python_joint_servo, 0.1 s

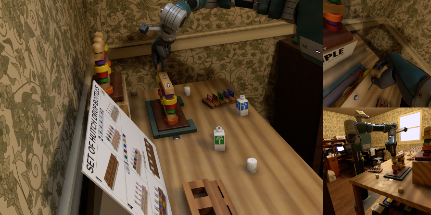R joints 104 36 -102 93 71 -107 126, 587 -188 179, 2 3 -100, 29 -96 -2, 24, tips 15 26 124, 23 65 126, 6 65 125, -10 42 56, -22 42 51. Torso joints 696. Base. Camera 712 920 572, -9 -89 -45, -98 15 -10
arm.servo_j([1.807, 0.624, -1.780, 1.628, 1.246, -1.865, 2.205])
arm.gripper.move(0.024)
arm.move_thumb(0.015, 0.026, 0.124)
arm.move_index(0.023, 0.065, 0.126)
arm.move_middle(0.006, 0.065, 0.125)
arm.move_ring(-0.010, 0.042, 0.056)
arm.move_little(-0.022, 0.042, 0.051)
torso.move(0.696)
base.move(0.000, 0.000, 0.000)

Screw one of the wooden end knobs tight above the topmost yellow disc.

arm.servo_j([1.768, 0.520, -1.751, 1.418, 1.385, -2.038, 2.518])
arm.gripper.move(0.009)
arm.move_thumb(0.019, 0.045, 0.119)
arm.move_index(0.022, 0.054, 0.122)
arm.move_middle(0.005, 0.056, 0.122)
arm.move_ring(-0.011, 0.042, 0.056)
